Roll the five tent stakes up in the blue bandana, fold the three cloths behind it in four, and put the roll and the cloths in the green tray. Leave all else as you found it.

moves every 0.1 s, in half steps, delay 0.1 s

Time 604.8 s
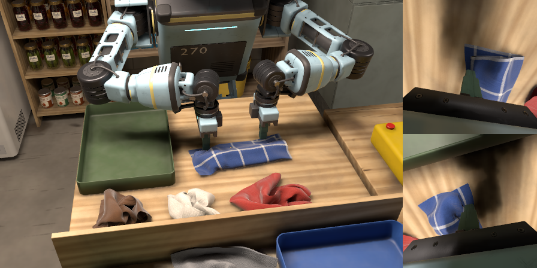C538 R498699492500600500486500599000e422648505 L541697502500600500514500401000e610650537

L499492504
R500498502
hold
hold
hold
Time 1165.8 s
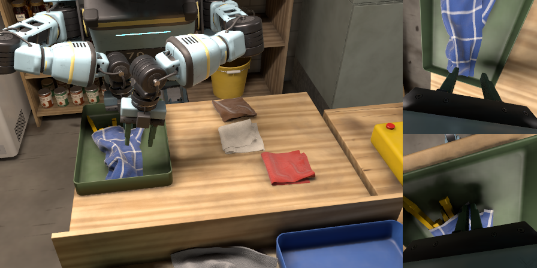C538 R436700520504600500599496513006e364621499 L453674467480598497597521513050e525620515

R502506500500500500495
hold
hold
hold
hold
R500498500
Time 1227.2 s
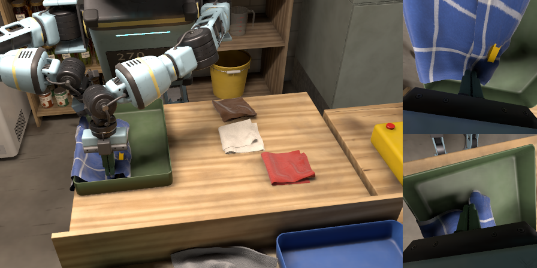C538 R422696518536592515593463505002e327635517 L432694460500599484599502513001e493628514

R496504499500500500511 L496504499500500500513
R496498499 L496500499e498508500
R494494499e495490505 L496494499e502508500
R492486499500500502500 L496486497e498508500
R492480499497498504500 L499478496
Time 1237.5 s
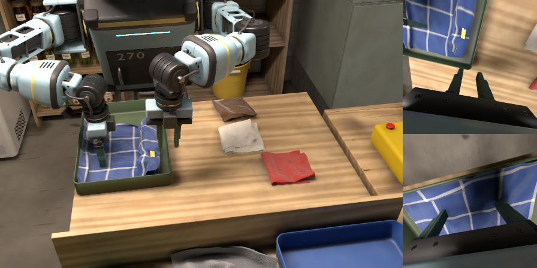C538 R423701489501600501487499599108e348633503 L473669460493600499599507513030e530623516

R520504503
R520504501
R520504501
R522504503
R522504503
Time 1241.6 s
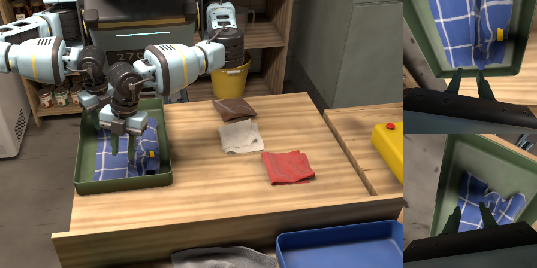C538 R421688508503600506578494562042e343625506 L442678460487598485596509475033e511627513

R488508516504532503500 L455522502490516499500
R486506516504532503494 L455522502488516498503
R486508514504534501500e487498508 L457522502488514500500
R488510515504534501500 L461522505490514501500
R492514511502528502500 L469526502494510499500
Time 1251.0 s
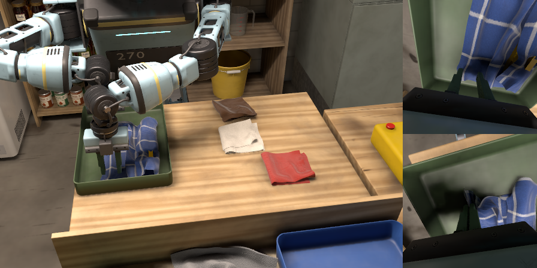C538 R423698516503600509599496513002e346630504 L433694461499599490599502513032e494636513

L494506501500500500512
L492508501
L492506501502500500509
L494506501
L496508501502500500500
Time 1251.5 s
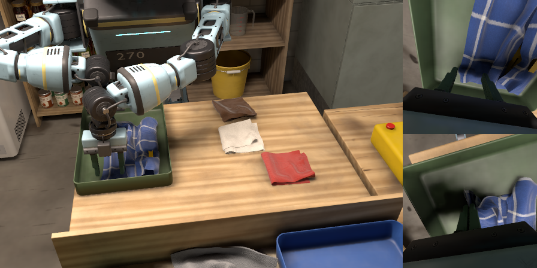C538 R423698516503600509599496513002e346630504 L431695461499600491599502513058e492637514

L496510501
L498512500
L500512500e500500500
L500512500
hold
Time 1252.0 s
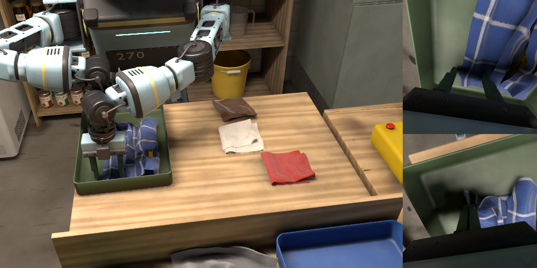C538 R423698516503600509599496513002e346630504 L431698461499600491599502513058e491638514

hold
L500502500
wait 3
L500504500
hold
hold
L500504500500500500496
hold
hold
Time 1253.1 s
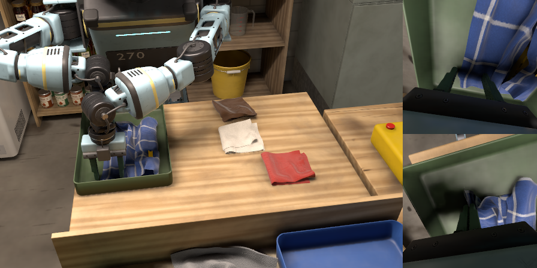C538 R423698516503600509599496513002e346630504 L431698461500600491599501513054e491638514

hold
hold
hold
hold
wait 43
L500504500500500502495
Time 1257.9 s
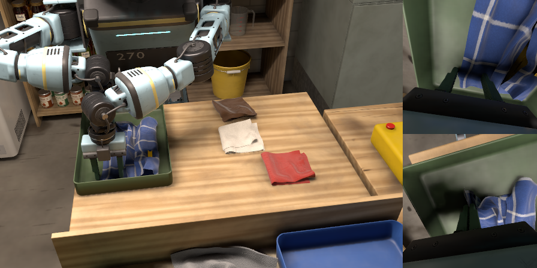C538 R423698516503600509599496513002e346630504 L431698461500600491599501513054e491638514

hold
hold
hold
L500504500500500500496
hold
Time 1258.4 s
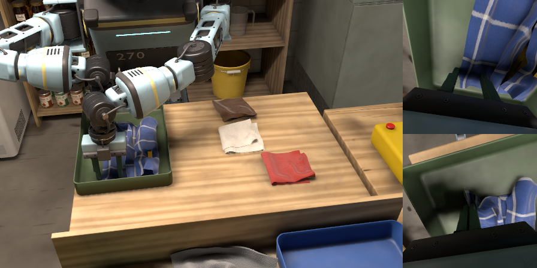C538 R423698516503600509599496513002e346630504 L431698461500600491599501513045e491638514

hold
hold
L500504500500500502495
hold
hold
hold
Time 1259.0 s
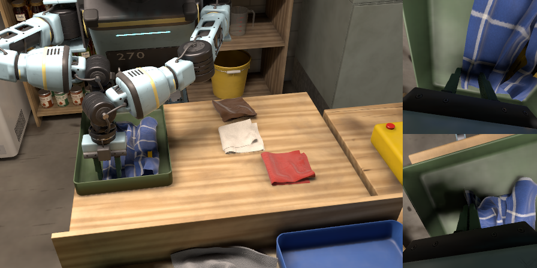C538 R423698516503600509599496513002e346630504 L431698461500600491599502513040e491638514

L500504500500500500496
hold
hold
hold
L500504500500500502496
L502504500
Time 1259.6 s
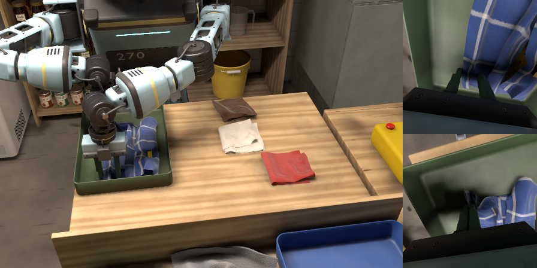C538 R423698516503600509599496513002e346630504 L431699461500600491599501513032e492638514

hold
hold
L500504500502498500496
hold
L500504500500500500500
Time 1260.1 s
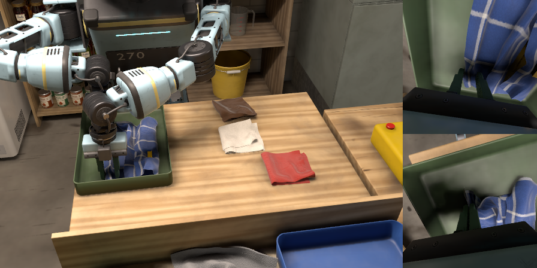C538 R423698516503600509599496513002e346630504 L431699461500600492599501513028e491638514

hold
hold
L500504498500500502496
hold
L502504500
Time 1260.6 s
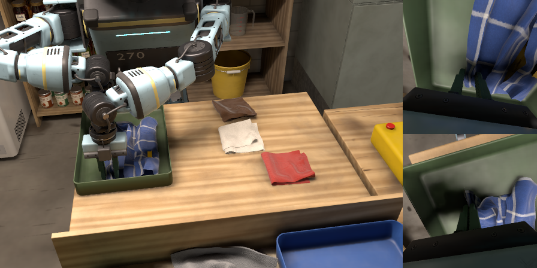C538 R423698516503600509599496513002e346630504 L431699461499600491599502513024e492638514

L502504500500500500495
hold
hold
L500504498500500500496
hold
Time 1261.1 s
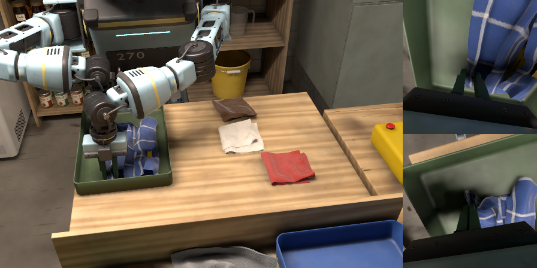C538 R423698516503600509599496513002e346630504 L431699461500600491599501513015e492638514

hold
L502504500500500502496
hold
hold
hold
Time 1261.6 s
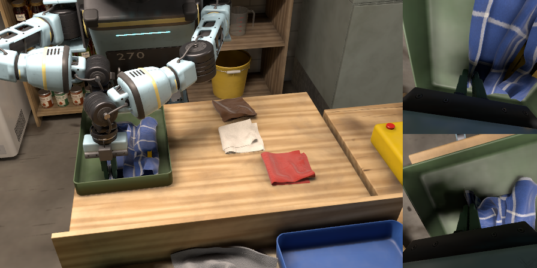C538 R423698516503600509599496513002e346630504 L432699461499600491599502513011e493638514

L502504500500500500496
hold
hold
hold
L502504498500498500495
hold
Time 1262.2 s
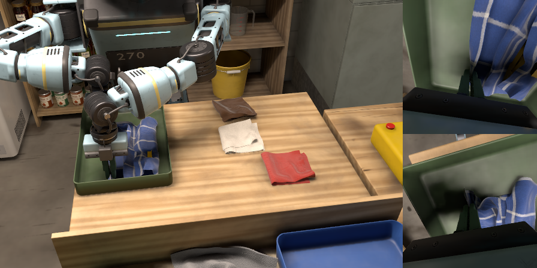C538 R423698516503600509599496513002e346630504 L432699461499600491599502513002e493638513

L502504500
hold
hold
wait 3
R500496498 L502496498
R500490498 L502488498
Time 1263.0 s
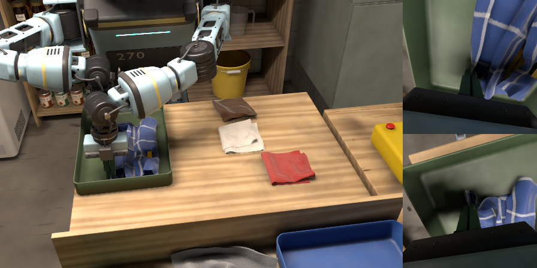C538 R423698516503600509599496513002e346630504 L432699462499600491599502513002e493638513

R500488500 L500482498
R500490502 L500480500
R500490500 L500480500
R500490500 L500482498
R500494500
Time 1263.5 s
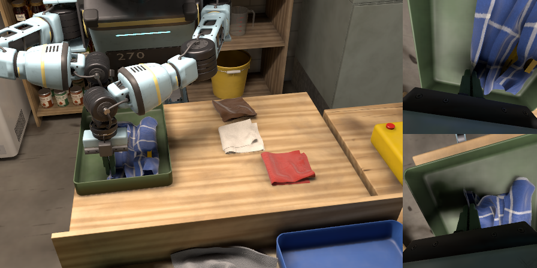C538 R423695516503600509599496513002e346628504 L432694461499600491599502513002e493635513

hold
hold
L500500500
R494496499 L494496499501500504500
R486490500502500500500 L486488498502500514500
R478486499504500501500 L482484498501498522500
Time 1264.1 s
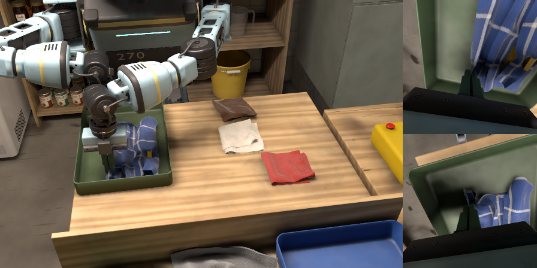C538 R422693516503599510599496513002e344628505 L431692461495600492599506513002e494635513

R476486497506500501500 L480482497501498524500
R476486497506500501500 L480482497501498524500e523498495
R476486497504500503500e478488513 L478482497501498524500
R474486498504500503500e480490513 L478484497499496522500
R472488498504500503500e478490517 L474488497495496522500
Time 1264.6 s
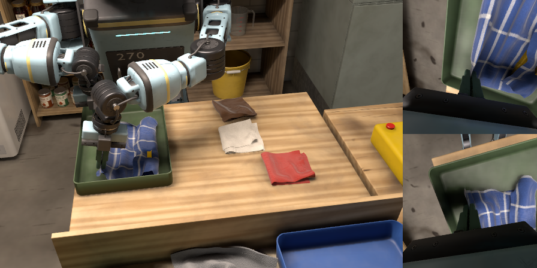C538 R415689515502599514599497513002e338626509 L425687460473596491595528516002e500636512

R470490496504500503500e476496517 L472492496493496519500
R470490496503500504500 L472490496491496519500
R470492498503500504500 L472490496491496519500
R470492498504500503500 L472490496491496519500
R470492496504500503500 L472490496491498519500
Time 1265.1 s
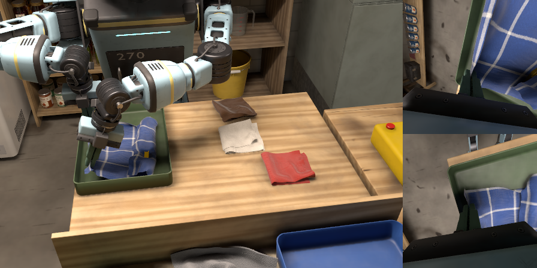C538 R407687514499598517599499513002e331625514 L418685459457589483588545516002e504639512

R470492496504500503500 L470492496491498521500
R472494496 L475494495493496519500
R474498497502500502500 L476496497496496514500
R476500499502500502500 L476498497494498511500
R478500499 L476500499494496511500
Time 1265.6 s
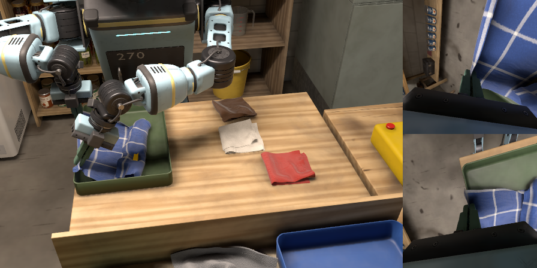C538 R400686513497598519599500513002e326626518 L410683458445580477580559515002e506642512

R478500497502500500500 L478500497495496509500
R478500497504500501500 L480500497495498509500
R478502497 L478500497497498510500
R478502497 L478500497496496512500
R478500497502500500500 L478500497494496511500
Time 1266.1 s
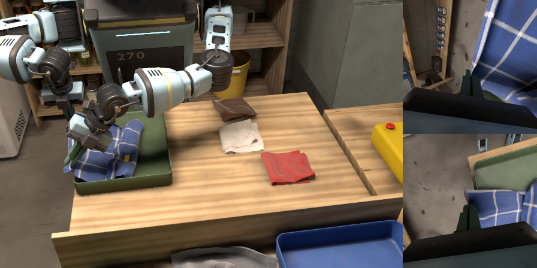C538 R394686512497598521599500513002e322627523 L404683458438574472573567515002e504645513

R478500499 L478500497495498509500
R484500498 L482498498497498508500
R492502499
hold
hold
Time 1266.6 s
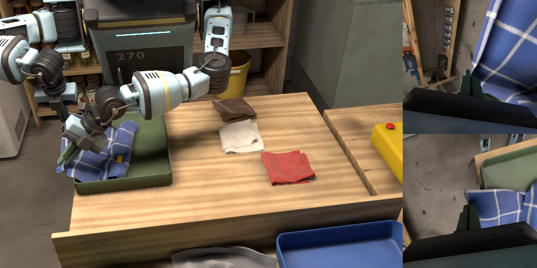C538 R390686512497598522599500513002e319628525 L401683457435569469569571514002e503647513

hold
hold
R518492502 L516496502503502494500e508484497
R538486505496500499500e526482475 L530490504506504489500
R546482504e532476470 L538484505506506487500
